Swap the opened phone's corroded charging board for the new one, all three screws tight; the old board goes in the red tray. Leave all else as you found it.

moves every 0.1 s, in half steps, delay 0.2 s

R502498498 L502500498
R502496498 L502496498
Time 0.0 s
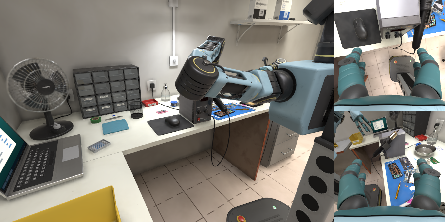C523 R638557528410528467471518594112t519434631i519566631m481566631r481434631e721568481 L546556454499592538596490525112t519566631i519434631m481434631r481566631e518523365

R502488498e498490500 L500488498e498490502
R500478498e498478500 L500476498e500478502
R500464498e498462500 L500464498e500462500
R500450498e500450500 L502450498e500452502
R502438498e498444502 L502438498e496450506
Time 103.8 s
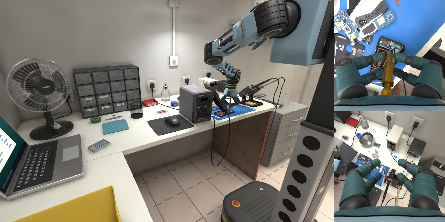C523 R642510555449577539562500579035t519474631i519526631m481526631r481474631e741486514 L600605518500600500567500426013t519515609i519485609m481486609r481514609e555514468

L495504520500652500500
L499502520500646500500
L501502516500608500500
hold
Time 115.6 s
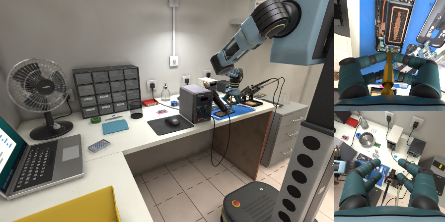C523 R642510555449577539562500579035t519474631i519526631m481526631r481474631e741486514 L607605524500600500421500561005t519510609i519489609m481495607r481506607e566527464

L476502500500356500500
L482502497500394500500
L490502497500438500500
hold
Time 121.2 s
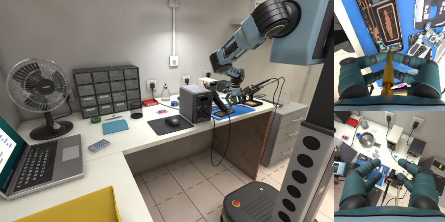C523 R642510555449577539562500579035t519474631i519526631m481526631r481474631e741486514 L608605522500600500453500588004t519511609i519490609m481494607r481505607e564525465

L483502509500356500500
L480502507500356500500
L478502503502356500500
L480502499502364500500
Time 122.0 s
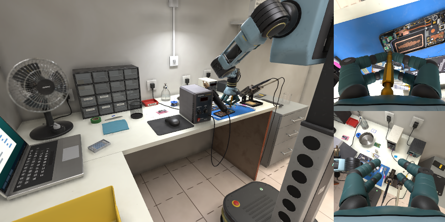C523 R642510555449577539562500579035t519474631i519526631m481526631r481474631e741486514 L603605525500600500404500471004t519511609i519490609m481494607r481505607e566530461

hold
hold
Lt500495497i500507495m500505497r500496497
L500498496500506500500i500506496m500504498r500497498
L506496498500546500500t500496498
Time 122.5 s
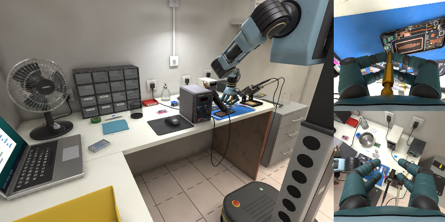C523 R642510555449577539562500579035t519474631i519526631m481526631r481474631e741486514 L603605525500600500405500467004t519511609i519490609m481494607r481505607e566530461

L514494497500590500500m500503498
L520494495500628500500i500506496r500497498
L521492491500644498500
L519490487500650498500i500505496
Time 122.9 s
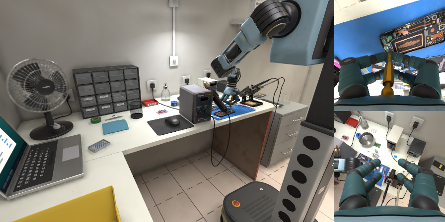C523 R642510555449577539562500579035t519474631i519526631m481526631r481474631e741486514 L604605525500600500401500486005t519511609i519490609m481494608r481506607e566529462

L515490485500650498500r500498498
L511492483500650500500
L507494486500650500500
L501496486500652500500t500497498
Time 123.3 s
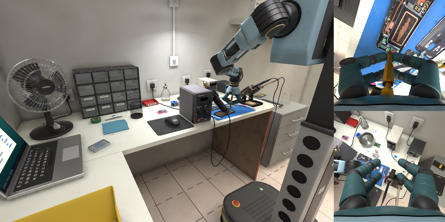C523 R642510555449577539562500579035t519474631i519526631m481526631r481474631e741486514 L607604524500600500421500561005t519511609i519489609m481494608r481506607e564526464

L497496488500652500500
L491496489500652498500
L487498489500652500500
L483498491500652500500
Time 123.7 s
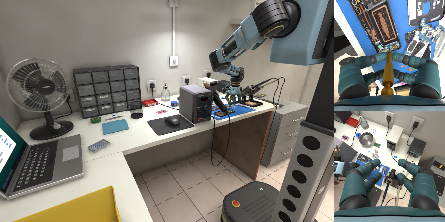C523 R642510555449577539562500579035t519474631i519526631m481526631r481474631e741486514 L608603522500600500502500600005t519511609i519489609m481494608r481506607e561522466

L480500493500652500500
L476498500500650500500
L474498504500650500500
L474498508500652500500
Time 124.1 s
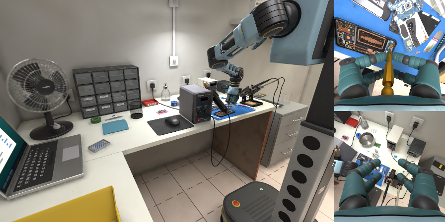C523 R642510555449577539562500579035t519474631i519526631m481526631r481474631e741486514 L606603521500600500568500573005t519511609i519489609m481494608r481506607e559519467

L475498512500652500500
L475500516500652500500
L477500518500652500500
L481502517500652500500
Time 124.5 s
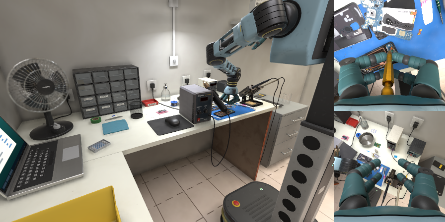C523 R642510555449577539562500579035t519474631i519526631m481526631r481474631e741486514 L602603522500600500600500499005t519511609i519489609m481494608r481506607e558515469

L483502517500652500500
L487502519500652500500
L493502520500652500500
L499502520500652500500
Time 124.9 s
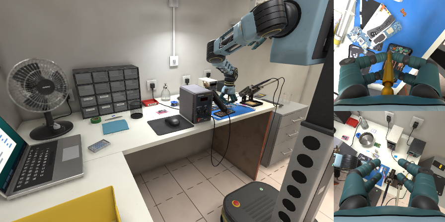C523 R642510555449577539562500579035t519474631i519526631m481526631r481474631e741486514 L599604525500600500559500419005t519511609i519489609m481494608r481506607e559513471

L501502520500644500500
L503502514500606500500
hold
L500500500
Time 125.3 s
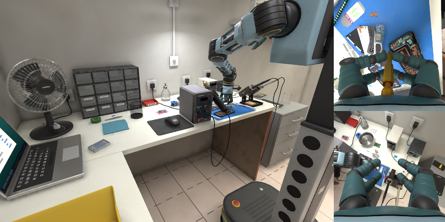C523 R642510555449577539562500579035t519474631i519526631m481526631r481474631e741486514 L598604529500600500482500402005t519511609i519489609m481494608r481506607e563512472

L500500498502508500500
hold
hold
hold
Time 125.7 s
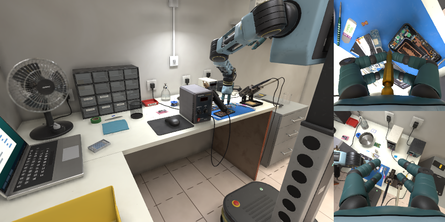C523 R642510555449577539562500579035t519474631i519526631m481526631r481474631e741486514 L599605530500600500465500406005t519511609i519489609m481494608r481506607e563512473

L500500494
L501500492
L501500492
hold
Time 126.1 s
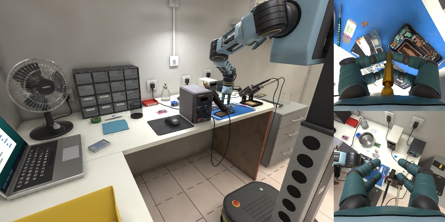C523 R642510555449577539562500579035t519474631i519526631m481526631r481474631e741486514 L599605530500600500465500406005t519511609i519489609m481494608r481506607e563512473

hold
hold
L502498496
hold
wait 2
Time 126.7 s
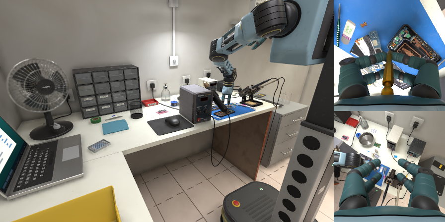C523 R642510555449577539562500579035t519474631i519526631m481526631r481474631e741486514 L599605529500600500465500406005t519511609i519489609m481494608r481506607e563512472

L500502498
L498506498
hold
hold
hold
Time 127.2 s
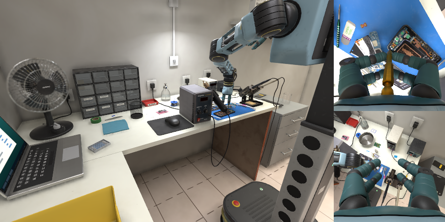C523 R642510555449577539562500579035t519474631i519526631m481526631r481474631e741485514 L599605529500600500465500406005t519511609i519489609m481494608r481506607e563513472

hold
L497504490500454500500t500495497i500508495m500505497r500495497
L495502482500408500500t500495496i500508494m500505496
L496502476500370500500t500494496i500509494m500506496r500494496
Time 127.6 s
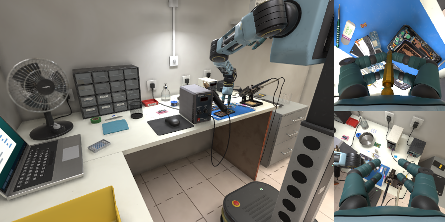C523 R642510555449577539562500579035t519474631i519526631m481526631r481474631e741486514 L599605529500600500465500406005t519511609i519490609m481494608r481506607e563513472

L498502472500354500500
L504502474500348500500
L508502475500346500500
L513502477500346500500e495522486
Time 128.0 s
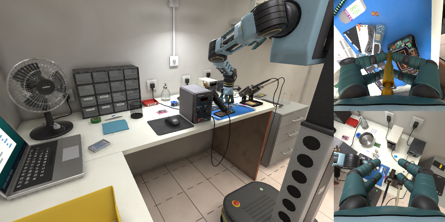C523 R642510555449577539562500579035t519474631i519526631m481526631r481474631e741486514 L599605526500600500530500405004t519510609i519490609m481494607r481506607e560513471

L517502481500346500500
L519504485500346500500
L519504489500346500500
L522502493500348500500
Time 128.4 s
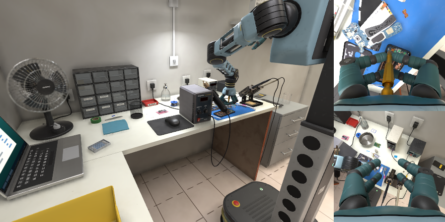C523 R642510555449577539562500579035t519474631i519526631m481526631r481474631e741486514 L601605523500600500591500458004t519510609i519490609m481494607r481506607e559516469

L520502499500348500500
L520502503500348500500
L519502509500346500500
L517502513500346500500
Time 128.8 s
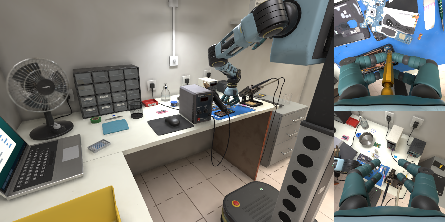C523 R642510555449577539562500579035t519474631i519526631m481526631r481474631e741486514 L604605522500600500596500529004t519510609i519490609m481494607r481506607e560519468

L513502515500346500500
L509502517500346500500
L503502518500346500500
L499502520500346500500
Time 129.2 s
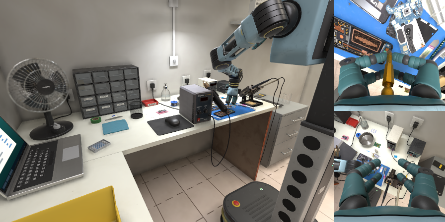C523 R642510555449577539562500579035t519474631i519526631m481526631r481474631e741486514 L607605525500600500543500590004t519510609i519490609m481494607r481506607e564521468

L493502518500348500500
L489502517500348500500
L485502515500348500500
L483502511500346500500
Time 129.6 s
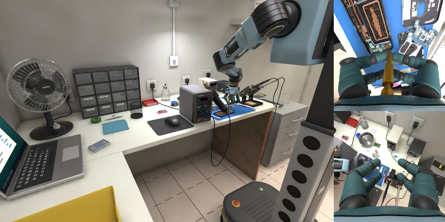C523 R642510555449577539562500579035t519474631i519526631m481526631r481474631e741486514 L608605528500600500462500592004t519510609i519490609m481494607r481506607e569523468

L479502509500346500500
L478502503500346500500
L476502500500354500500
L482502497502392500500
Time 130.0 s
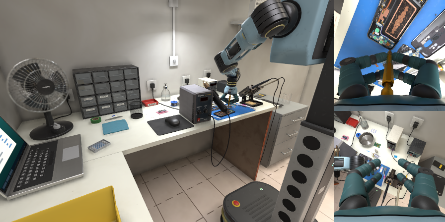C523 R642510555449577539562500579035t519474631i519526631m481526631r481474631e741486514 L605605531500600500406500534004t519510609i519490609m481494607r481506607e571525467

hold
hold
L498502496500492500500
hold
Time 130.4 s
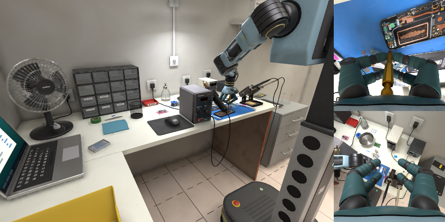C523 R642510555449577539562500579035t519474631i519526631m481526631r481474631e741486514 L602605531500600500404500470004t519510609i519490609m481494607r481506607e570527466

hold
L500498498
hold
hold
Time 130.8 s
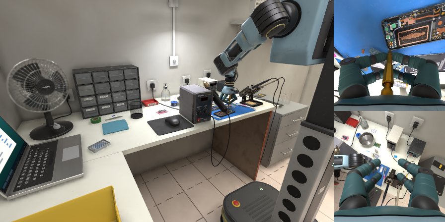C523 R642510555449577539562500579035t519474631i519526631m481526631r481474631e741486514 L602605531500600500406500467004t519510609i519490609m481494607r481506607e570527466

hold
L500502496500502500500t500497498i500505496m500503498r500497498
Lt500499500i500501500m500501500r500499500
Lt500502500i500498500m500498500r500502500
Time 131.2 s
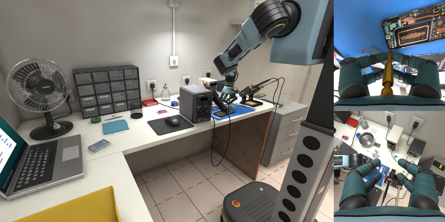C523 R642510555449577539562500579035t519474631i519526631m481526631r481474631e741486514 L602605531500600500406500467004t519510609i519490609m481494608r481506607e570527466

L500502498500510500500t500504500i500496500m500496500r500504500
L506504498500548500500t500504499i500496499m500495499r500505499
L512502497502594500500m500497500r500503500
L518502495502628500500t500501500i500499500m500496500r500504500
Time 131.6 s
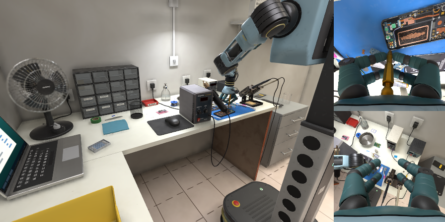C523 R642510555449577539562500579035t519474631i519526631m481526631r481474631e741486514 L603605531500600499405500470010t519513609i519487610m481492608r481508608e570526466

L519502491502644500500m500496501r500503501
L519502487500650500500r500503501
L517502483500652500500r500502501
L515502479500654500500
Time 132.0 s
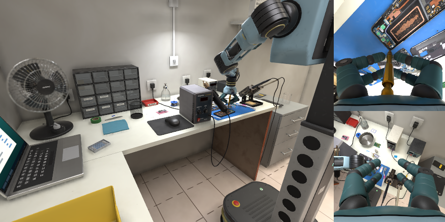C523 R642510555449577539562500579035t519474631i519526631m481526631r481474631e741486514 L605605531500600500403500525014t519515609i519485609m481488608r481512608e570525467

L511502477500654500500r500501501
L504502476500652500500
L500502474500652500500
L494502474500652498500
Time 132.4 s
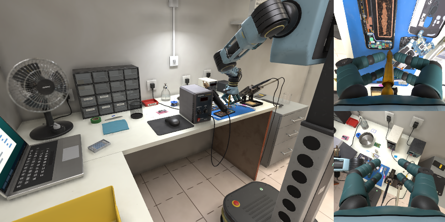C523 R642510555449577539562500579035t519474631i519526631m481526631r481474631e741486514 L608605529500600500453500588013t519515609i519486609m481486609r481514609e569523468

L492502474500654498500
L486502477500654500500
L483502479500652500500
L479502483500652500500
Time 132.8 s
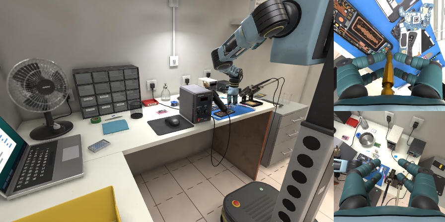C523 R642510555449577539562500579035t519474631i519526631m481526631r481474631e741486514 L607605525500600500543500590013t519515609i519486609m481486609r481514609e564520468

L477502487498652500500
L475502492498652500500
L476502496498652500500
L476502502498654500500
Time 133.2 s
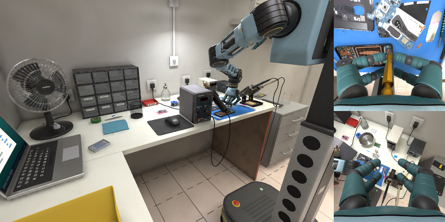C523 R642510555449577539562500579035t519474631i519526631m481526631r481474631e741486514 L604605523500600501595500530013t519515609i519486609m481486609r481514609e560517469

L476502506498654500500
L479502511498652500500
L481502515500652500500
L487502517500652500500
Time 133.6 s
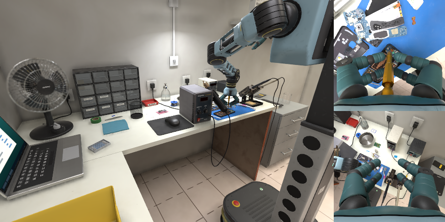C523 R642510555449577539562500579035t519474631i519526631m481526631r481474631e741486514 L601605523500600500591500459013t519515609i519486609m481486609r481514609e559515469

L489502519500654500500
L495502520500654500500
L499502520500646500500
L501502514500606500500
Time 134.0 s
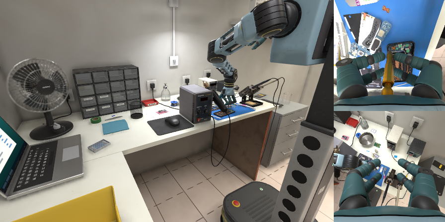C523 R642510555449577539562500579035t519474631i519526631m481526631r481474631e741486514 L599605526500600500521500402013t519515609i519486609m481486609r481514609e561513471

L501502508500562500500
hold
hold
hold
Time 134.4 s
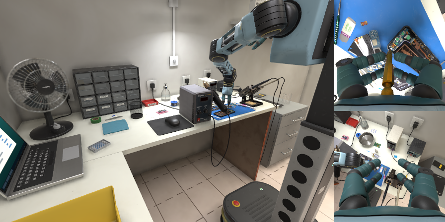C523 R642510555449577539562500579035t519474631i519526631m481526631r481474631e741486514 L599605529501600500466500406013t519515609i519486609m481486609r481514609e563513472

hold
hold
L500502496500498502500t500495500i500505500m500504501r500495500
hold
L500502496500496502500t500495500i500505500m500505500r500495500
